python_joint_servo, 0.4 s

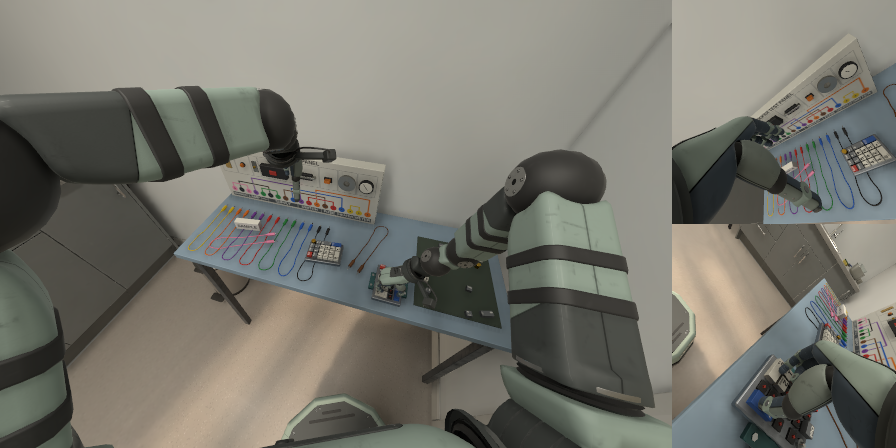R joints 122 18 -8 113 -29 -3 -83, 421 -211 45, -3 -10 -99, 42 90 -10, 25, tips 13 12 105, 13 61 104, 5 37 62, -8 34 55. L joints 147 -1 43 84 44 -24 -3, 569 27 361, 0 0 -100, -100 0 0, 81, tips 13 10 103, 18 -89 104, 3 -89 105, -11 -90 102. Torso joints 771. Base. Camera 130 -10 684, 68 -9 -73, -13 -99 0
right.servo_j([2.134, 0.319, -0.144, 1.980, -0.498, -0.055, -1.441])
right.gripper.move(0.025)
right.move_thumb(0.013, 0.012, 0.105)
right.move_index(0.013, 0.061, 0.104)
right.move_middle(0.005, 0.037, 0.062)
right.move_ring(-0.008, 0.034, 0.055)
left.servo_j([2.564, -0.022, 0.747, 1.467, 0.769, -0.423, -0.054])
left.gripper.move(0.081)
left.move_thumb(0.013, 0.010, 0.103)
left.move_index(0.018, -0.089, 0.104)
left.move_middle(0.003, -0.089, 0.105)
left.move_ring(-0.011, -0.090, 0.102)
torso.move(0.771)
base.move(0.000, 0.000, 0.000)

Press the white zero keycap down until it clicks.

right.servo_j([2.198, 0.308, -0.169, 2.017, -0.476, -0.080, -1.427])
right.gripper.move(0.015)
right.move_thumb(0.013, 0.019, 0.105)
right.move_index(0.013, 0.057, 0.105)
right.move_middle(0.005, 0.036, 0.062)
left.servo_j([2.572, -0.019, 0.751, 1.476, 0.771, -0.422, -0.051])
